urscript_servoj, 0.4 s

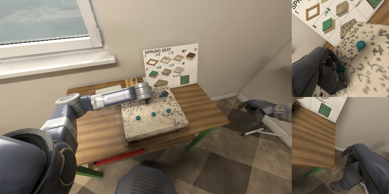R joints 90 73 -77 107 72 -70 9, 448 -392 165, 0 1 -100, 100 7 0, 54, tips 15 0 124, 15 94 125, 6 44 75, -10 41 66, -21 39 59. L joints 31 64 -88 99 27 -83 72, 532 86 80, 5 1 -100, -99 -10 -5, 10, tips 17 -29 106, 18 -64 108, 6 -44 70, -10 -40 62, -21 -39 56. Torso joints 513. Base. Head 11 50. Camera 109 14 610, 63 13 -77, 19 -98 0
servoj([1.5792, 1.2739, -1.3438, 1.8639, 1.2507, -1.2245, 0.1507]) # right
rq_move(110) # right
set_thumb([0.015, 0.000, 0.124]) # right
set_index([0.015, 0.094, 0.125]) # right
set_middle([0.006, 0.044, 0.075]) # right
set_ring([-0.010, 0.041, 0.066]) # right
set_little([-0.021, 0.039, 0.059]) # right
servoj([0.5494, 1.1191, -1.5293, 1.7298, 0.4700, -1.4487, 1.2516]) # left
rq_move(229) # left
set_thumb([0.017, -0.029, 0.106]) # left
set_index([0.018, -0.064, 0.108]) # left
set_middle([0.006, -0.044, 0.070]) # left
set_ring([-0.010, -0.040, 0.062]) # left
set_little([-0.021, -0.039, 0.056]) # left
set_torso([0.513])
set_base([0.000, 0.000, 0.0000])
set_head([0.1959, 0.8700])

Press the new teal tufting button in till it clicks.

servoj([1.5809, 1.2735, -1.3436, 1.8653, 1.2510, -1.2245, 0.1501]) # right
rq_move(111) # right
set_index([0.015, 0.095, 0.125]) # right
set_ring([-0.010, 0.040, 0.065]) # right
servoj([0.5488, 1.1238, -1.5223, 1.7364, 0.4752, -1.4575, 1.2500]) # left
rq_move(255) # left
set_thumb([0.018, -0.033, 0.104]) # left
set_index([0.019, -0.057, 0.105]) # left
set_middle([0.007, -0.044, 0.065]) # left
set_ring([-0.009, -0.040, 0.058]) # left
set_little([-0.021, -0.040, 0.053]) # left
